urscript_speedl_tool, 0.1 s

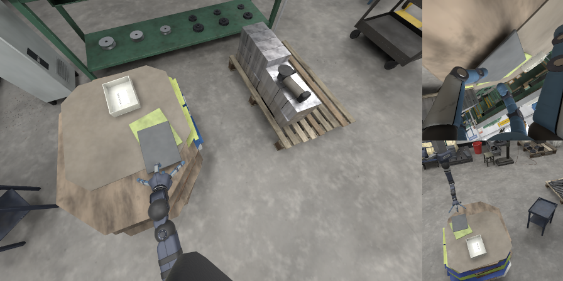R -254 727 122, -28 68 68, -25 -73 63, 30, tips 0 -23 147, 114 0 129, 0 23 147, -115 0 129. Base. Camera 1285, 0 93 36, 100 0 0

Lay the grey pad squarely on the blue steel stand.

speedl(in_tool([-0.013, -0.115, 0.141, -0.19, 0.01, 0.01]), a=5)
rq_move(204)
set_thumb([0.000, 0.000, 0.000])
set_index([0.000, 0.000, 0.000])
set_middle([0.000, 0.000, 0.000])
set_ring([0.000, 0.000, 0.000])
set_base([0.000, 0.000, 0.00])
